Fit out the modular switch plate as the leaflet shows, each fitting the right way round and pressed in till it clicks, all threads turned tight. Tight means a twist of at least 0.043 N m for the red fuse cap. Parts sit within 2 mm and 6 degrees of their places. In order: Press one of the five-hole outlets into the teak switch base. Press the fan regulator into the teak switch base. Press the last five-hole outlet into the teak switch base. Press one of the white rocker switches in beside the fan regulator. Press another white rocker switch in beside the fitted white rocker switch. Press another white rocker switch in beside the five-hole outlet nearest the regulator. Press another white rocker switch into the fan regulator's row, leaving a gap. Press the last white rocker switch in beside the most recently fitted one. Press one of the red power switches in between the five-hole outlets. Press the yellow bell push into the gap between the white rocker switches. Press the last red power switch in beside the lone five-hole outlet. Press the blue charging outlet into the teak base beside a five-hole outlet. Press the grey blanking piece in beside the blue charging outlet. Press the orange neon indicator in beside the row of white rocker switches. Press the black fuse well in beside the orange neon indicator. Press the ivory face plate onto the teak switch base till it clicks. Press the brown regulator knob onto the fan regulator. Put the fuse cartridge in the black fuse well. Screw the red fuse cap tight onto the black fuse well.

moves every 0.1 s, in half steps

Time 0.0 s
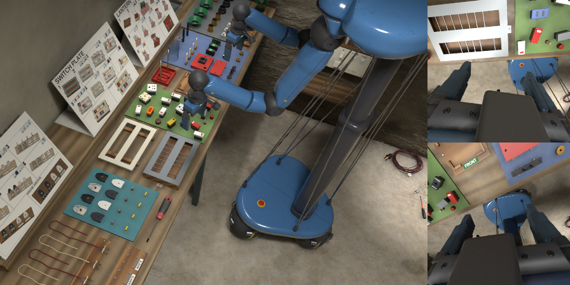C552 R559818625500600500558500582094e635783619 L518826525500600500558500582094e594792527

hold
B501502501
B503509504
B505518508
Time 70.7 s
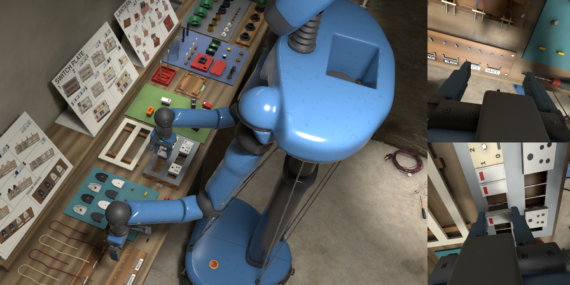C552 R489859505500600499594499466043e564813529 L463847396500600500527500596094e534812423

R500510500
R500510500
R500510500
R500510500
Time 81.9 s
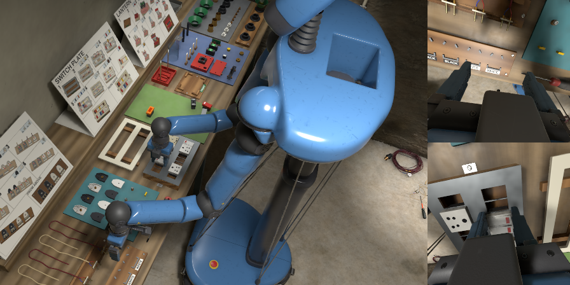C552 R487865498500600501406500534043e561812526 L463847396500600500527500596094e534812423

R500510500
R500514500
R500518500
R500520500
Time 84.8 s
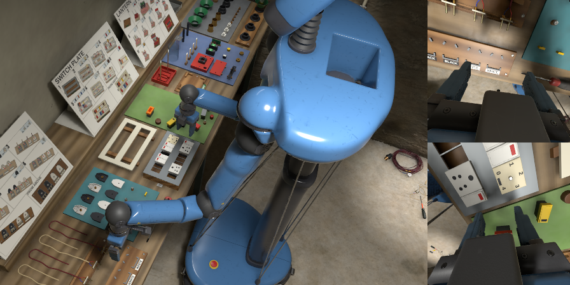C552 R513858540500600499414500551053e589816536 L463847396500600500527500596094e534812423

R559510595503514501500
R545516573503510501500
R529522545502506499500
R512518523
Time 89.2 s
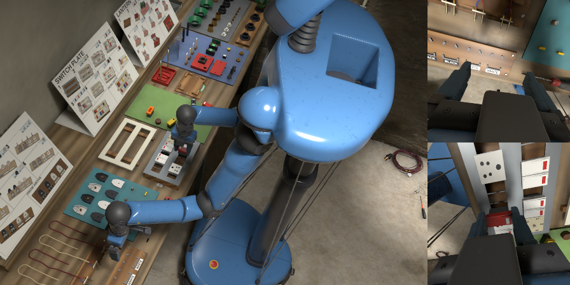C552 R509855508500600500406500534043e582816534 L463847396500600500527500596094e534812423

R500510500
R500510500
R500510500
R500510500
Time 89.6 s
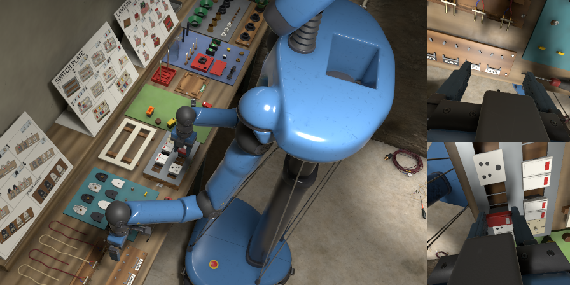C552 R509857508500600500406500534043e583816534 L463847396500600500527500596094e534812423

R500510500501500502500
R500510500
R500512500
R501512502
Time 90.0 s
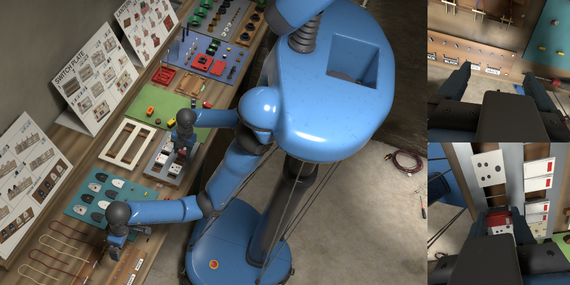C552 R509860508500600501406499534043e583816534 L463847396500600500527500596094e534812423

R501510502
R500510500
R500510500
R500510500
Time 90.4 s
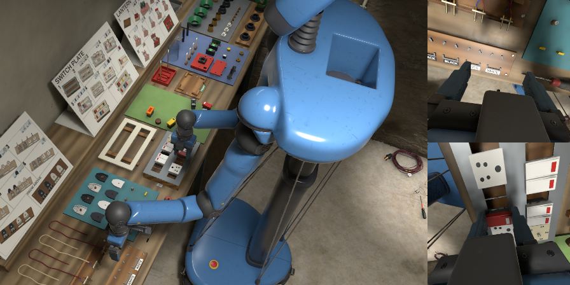C552 R509862508500600501406499534043e584816534 L463847396500600500527500596094e534812423

R500510500
R500510500
R500510500
R500508500
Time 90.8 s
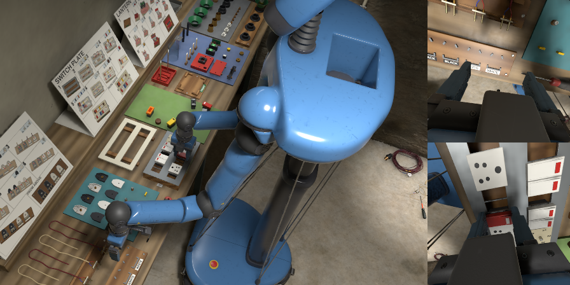C552 R509865508500600501406499534043e584816535 L463847396500600500527500596094e534812423

R500508500
R500512500
R500514500
R500518500
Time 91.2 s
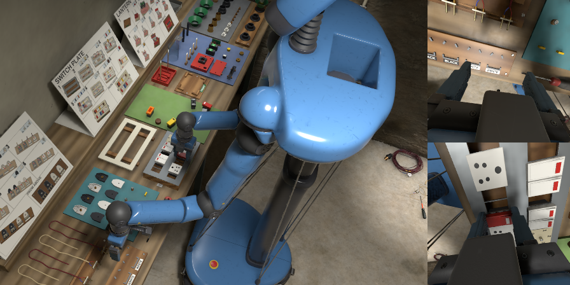C552 R509865508499600501406499534043e584816534 L463847396500600500527500596094e534812423

R500522500
R500524500
R498500501
hold
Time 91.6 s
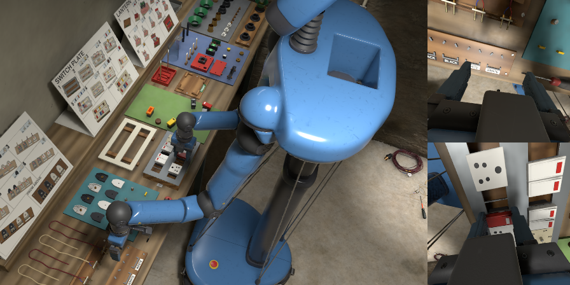C552 R509865508499600501406499534043e584816534 L463847396500600500527500596094e535812423

hold
hold
hold
hold
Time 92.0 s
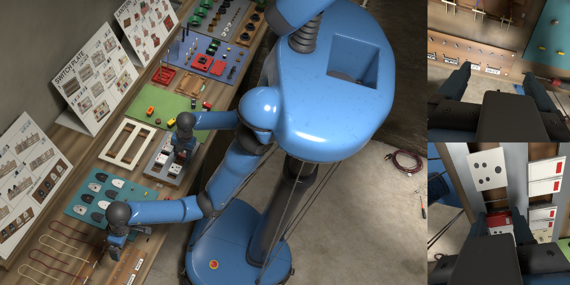C552 R509865508500600501406499534043e584816534 L463847396500600500527500596094e534812423

R500500500500500500510
hold
hold
hold
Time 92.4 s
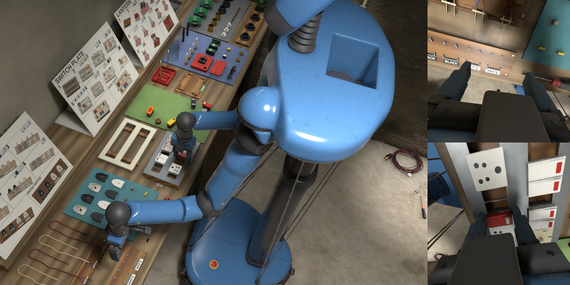C552 R509865508500600501406500534053e584816535 L463847396500600500527500596094e534812423

hold
hold
R500488500
R500468500
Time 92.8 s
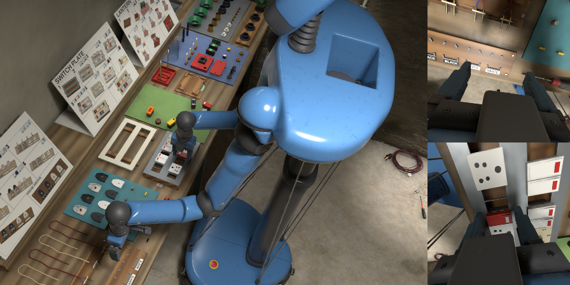C552 R509863508500600501406500534053e584816535 L463847396500600500527500596094e534812423

R496462512500514500500
R490472533500538500500
R483484559500564500500
R476494580500588500500
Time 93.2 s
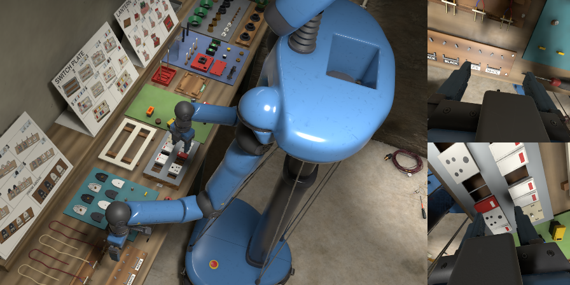C552 R506858517500600500424500565053e583816535 L463847396500600500527500596094e534812423

R473500591500602500500
R471500595500606500500
R470500593500608500500
R472500592502608499500
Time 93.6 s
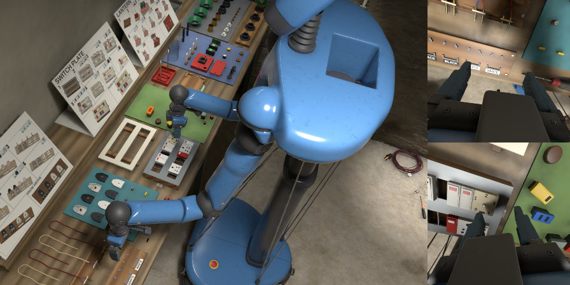C552 R500858538500600499496501600053e579815536 L463847396500600500527500596094e534812423

R473502591503604501500
R474506586503596501500
R480514568501576502500
R486522545500548500500
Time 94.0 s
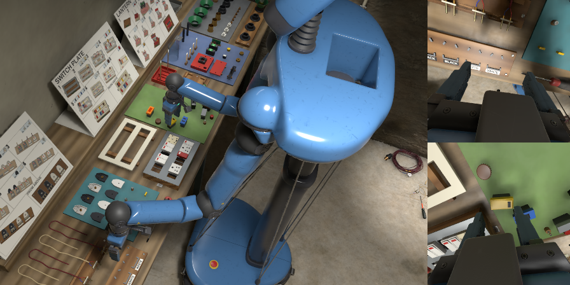C552 R495860555500600500557500582053e573815538 L463847396500600500527500596094e534812423

R493520522502524499500
hold
R500500500501502502500
hold
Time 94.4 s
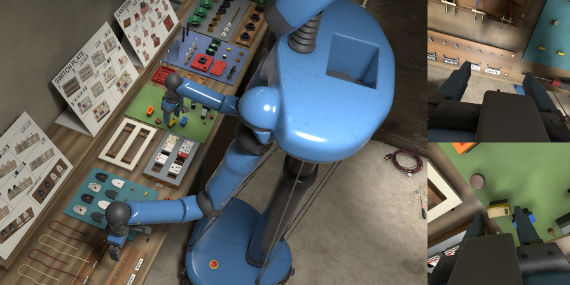C552 R494862556500600500563500578053e572814539 L463847396500600500527500596094e534812423

hold
R500506500
R500514500
R500518500
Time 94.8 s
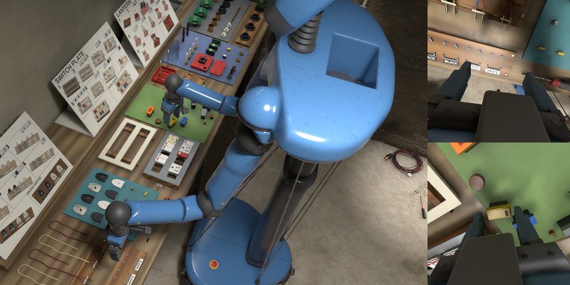C552 R494864556500600500563500578053e572814539 L463847396500600500527500596094e534812423

R500518500
R500514500
R502508499500502500500
hold
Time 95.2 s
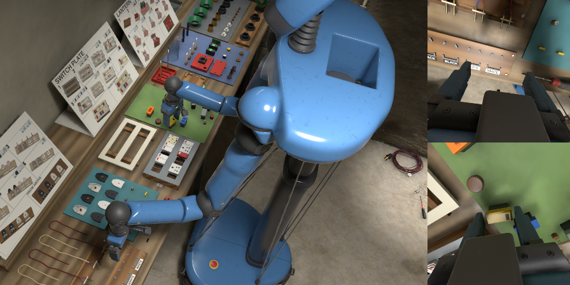C552 R494867556500600500563500578053e572815539 L463847396500600500527500596094e534812423

R500500500500500500500
hold
hold
R500500500500500500481
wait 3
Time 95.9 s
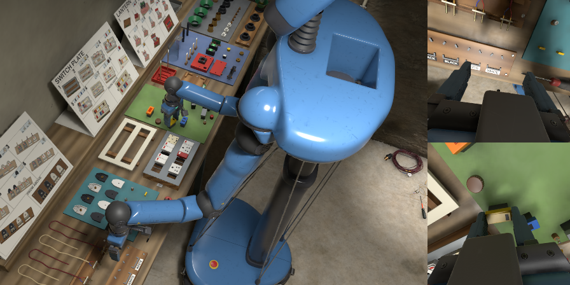C552 R494867556500600500563500578044e572815539 L463847396500600500527500596094e534812423

hold
hold
R500490500
R500474500
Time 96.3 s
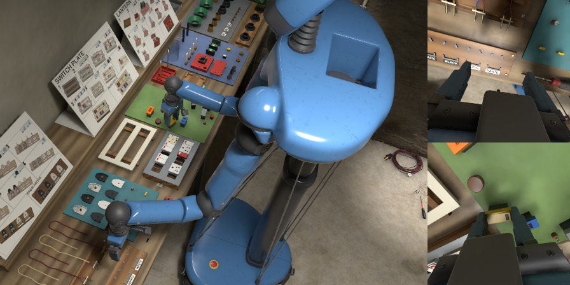C552 R494865556500600500563500578043e572815539 L463847396500600500527500596094e534812423

R500458500
R500446500
R500446488500486500500
R498454468500462500500
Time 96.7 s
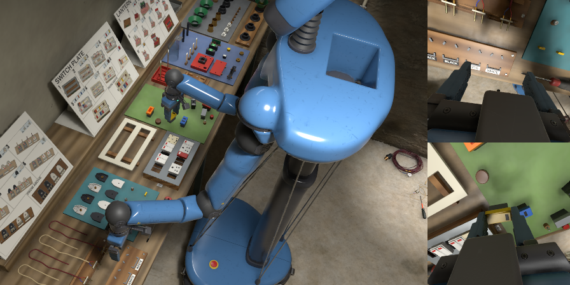C552 R494854554500600500556500583043e571814539 L463847396500600500527500596094e534812423

R496470446500436500500
R494486425499412498500
R494498413499396498500
R493500409500392500500
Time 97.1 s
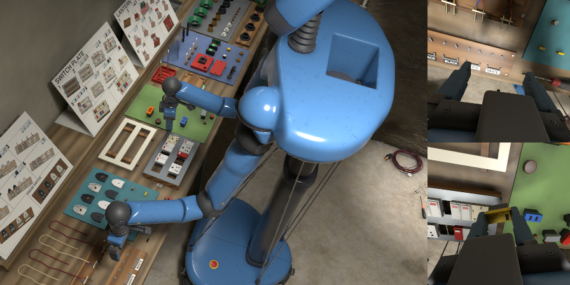C552 R493852537500600501490499600043e570814536 L463847396500600500527500596094e534812423

R493500409500394500500
R493500409497394499500
R494502413497396499500
R494504421498404501500
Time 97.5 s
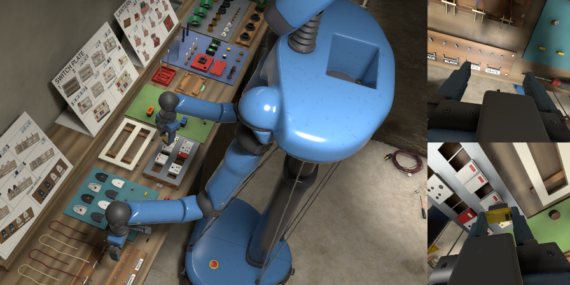C552 R492852518500600500422500563043e568814532 L463847396500600500527500596094e534812423

R495508437500424500500
R497512459500450500500
R499512479498474501500
hold
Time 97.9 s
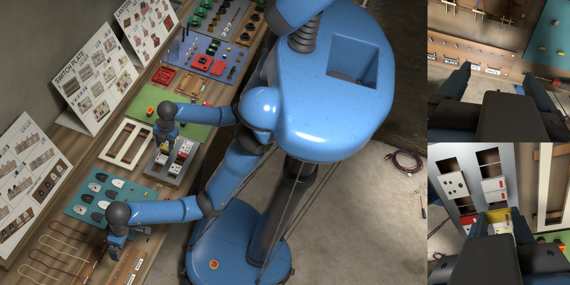C552 R491854510499600500406499534043e566813530 L463847396500600500527500596094e534812423

hold
hold
hold
R502502499
R502506499
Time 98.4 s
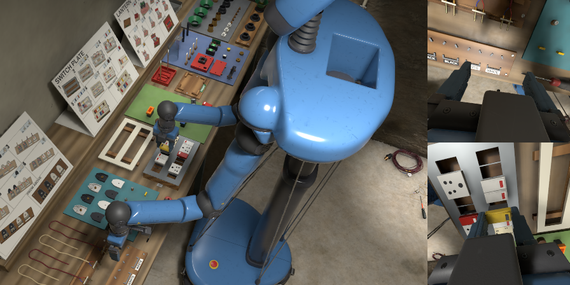C552 R491855510499600500406499534043e567813530 L463847396500600500527500596094e534812423

R500510500
R500510500
R500510500
R500510500
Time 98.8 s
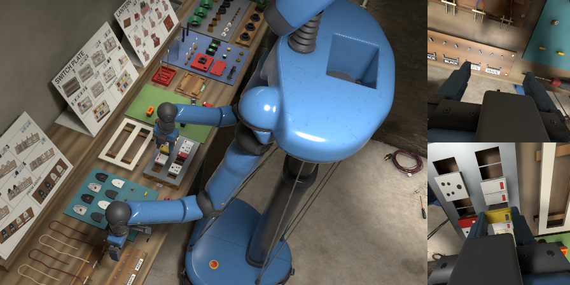C552 R491857510499600500406499534043e567813530 L463847396500600500527500596094e534812423

R501510502
R501510502
R500510500
R500510500
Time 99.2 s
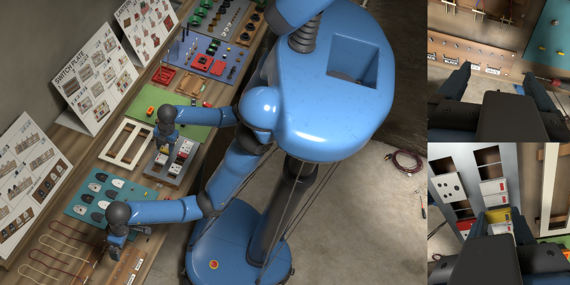C552 R491859510499600500406499534043e567814530 L463847396500600500527500596094e534812423

R502510499
R502510499
R500510500
R500510500
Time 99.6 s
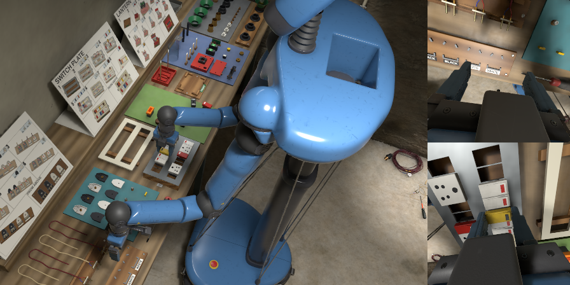C552 R491862510499600500406499534043e568814530 L463847396500600500527500596094e534812423

R500508500
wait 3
R500498500500500500510
R500500500500500500507
R500500500
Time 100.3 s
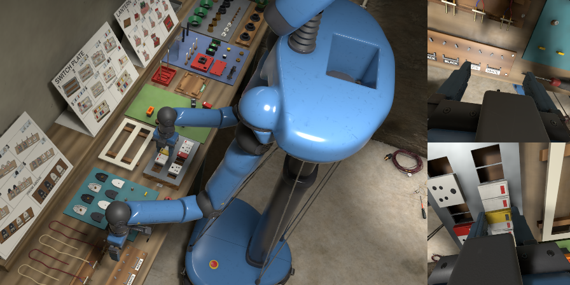C552 R491863510499600500406499534043e568814530 L463847396500600500527500596094e534812423

hold
hold
hold
R500494500
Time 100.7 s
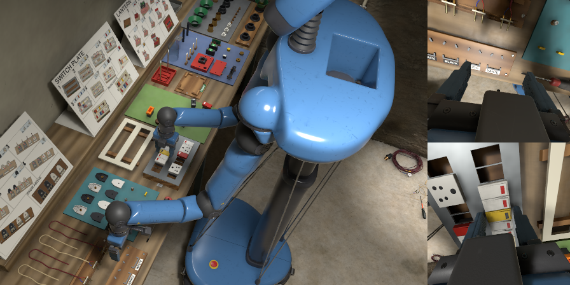C552 R491863510499600500406499534050e568814530 L463847396500600500527500596094e534812423

R500484500
R506482498
R514490496
R516498495
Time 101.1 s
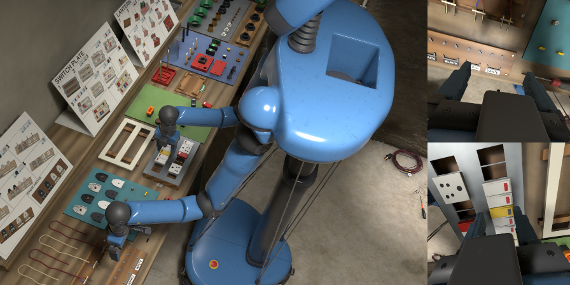C552 R492860509499600500406499534050e569814531 L463847396500600500527500596094e534812423

hold
hold
hold
R500500500499524498460
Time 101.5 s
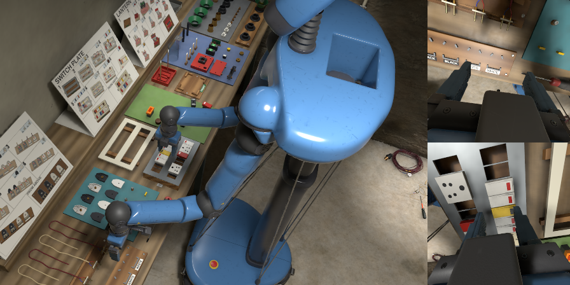C552 R493860509499600500407500536050e570814531 L463847396500600500527500596094e534812423

R500500500499564498460
R500500500500592500460
R502500499502602499460
R502498499500602500471
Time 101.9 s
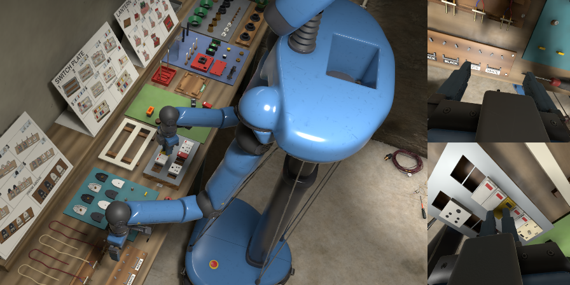C552 R493860509500600500451500587010e569814531 L463847396500600500527500596094e534812423

R500498500500602500500
R501500502500604500500
R500500500500604500500
R500502500500580500500
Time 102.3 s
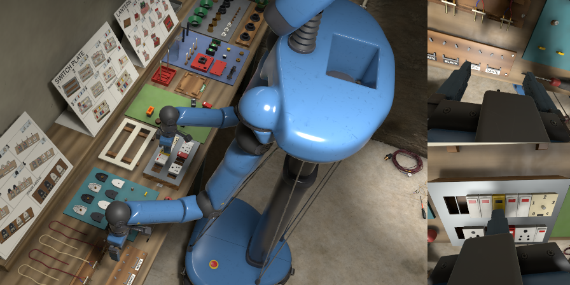C552 R493860509500600500518500598000e569814531 L463847396500600500527500596094e534812423

R500506500500536500500
R500508500500508500500
R500510500
R500510500
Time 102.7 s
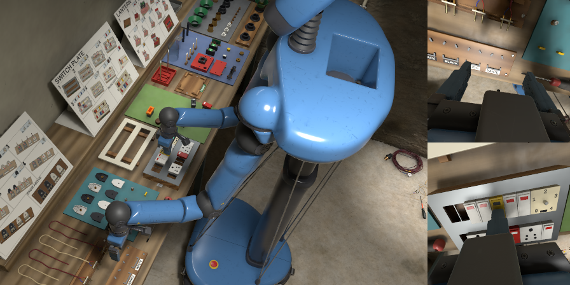C552 R493862509500600500534500594000e569814531 L463847396500600500527500596094e534812423

R500508500
R503508501
R503512501
R501516502
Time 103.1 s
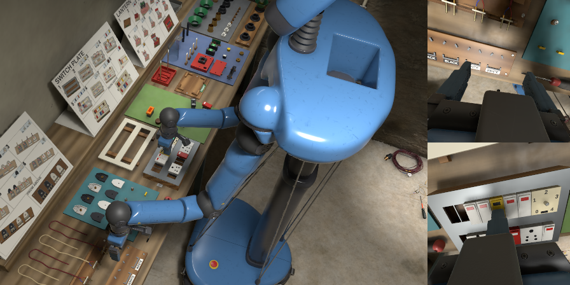C552 R493863509499600500534500594000e570814531 L463847396500600500527500596094e534812423

R503518501
R503520501
R503524501
R503526501
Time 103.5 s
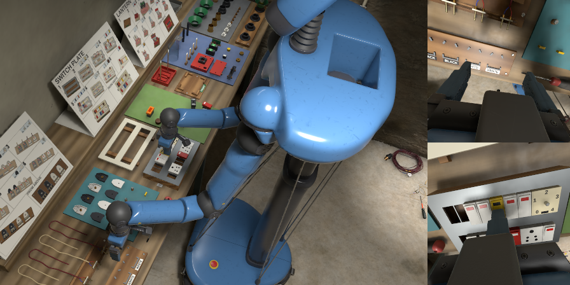C552 R493863509498600500534500594000e570814531 L464847396500600500527500596094e535812423

R498502501499500498500
L496502500
R500502500
hold
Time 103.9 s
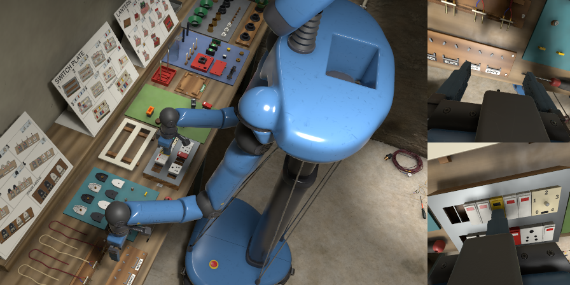C552 R493863509499600500534500594000e570814531 L463847396500600500527500596094e534812423

hold
R500502500
R503494501501500497500
R503476501
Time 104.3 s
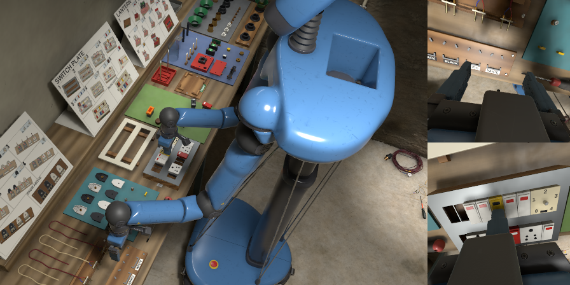C552 R493862509500600500534500594000e570814531 L463847396500600500527500596094e534812423

R500468500
R500480500
hold
hold
hold
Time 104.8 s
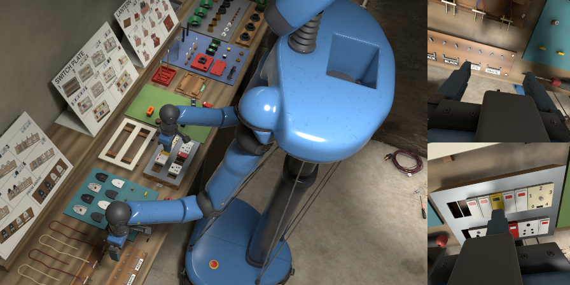C552 R493858509500600500534500594000e569814530 L463847396500600500527500596094e534812423

R514498525500486500540
R528498551500470500540
R544498579500458500540
R551498598500448500540
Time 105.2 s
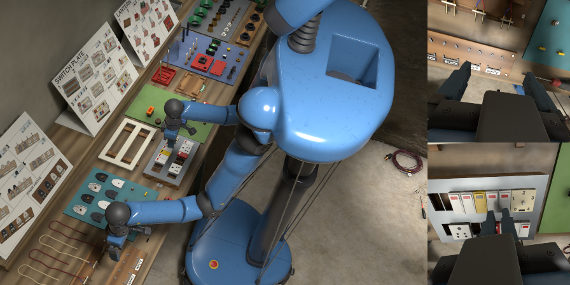C552 R499858519500600500515500599020e576815534 L463847396500600500527500596094e534812423

R556500604500442500533
R557502606500442500500
R556502604502444499500
R556500604503442501500
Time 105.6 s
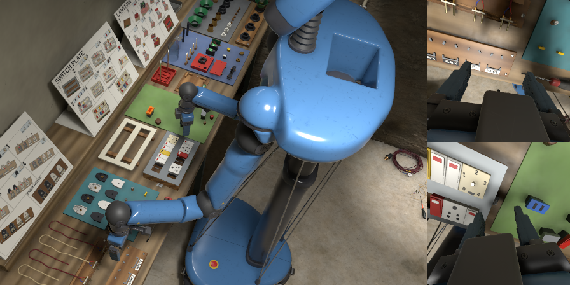C552 R511858542500600499472501596053e589816535 L463847396500600500527500596094e534812423

R556500604503442501500
R557500606502442499500
R557500606502442499500
R556500604503444501500
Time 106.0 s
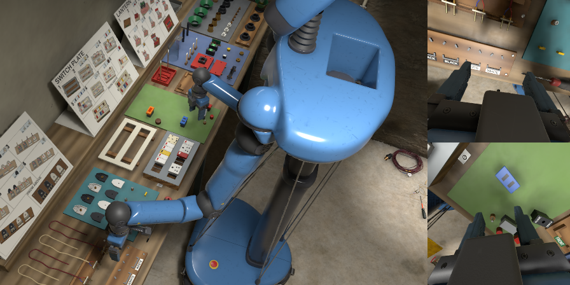C552 R522858563500600499437501578053e594815532 L463847396500600500527500596094e534812423

R551506598503448501500
R546512589503452498500
R534518564503466498500
R519522537502480499500
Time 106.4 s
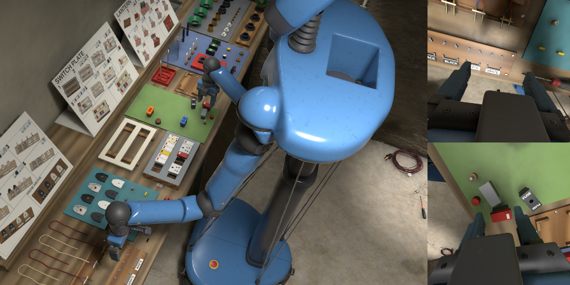C552 R533860584500600499412500548053e592816531 L463847396500600500527500596094e534812423

R508516516
hold
hold
hold
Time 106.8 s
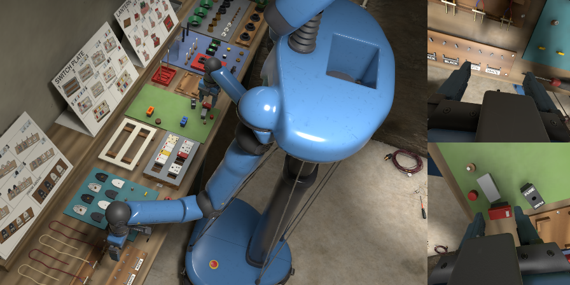C552 R534862586500600500410500544053e592816531 L463847396500600500527500596094e534812423

R498506501
R499512503
R499518503500498500500
R500522500
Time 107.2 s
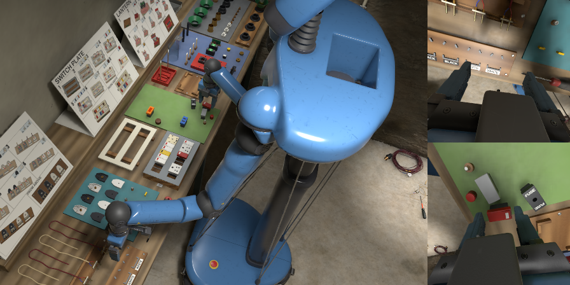C552 R534864586500600500410500544053e591816531 L463847396500600500527500596094e534812423

R500518500
R500510500
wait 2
R500500500
hold
